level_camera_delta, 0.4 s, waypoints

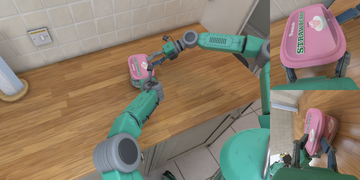R 88 691 672, -84 50 -20, 49 87 12, 41. L 43 752 609, -19 58 79, 97 0 23, 100. Base. Camera 792, 0 81 58, 100 0 0

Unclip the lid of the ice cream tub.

R494494499500500500500 L500499500500500500490 B500500500
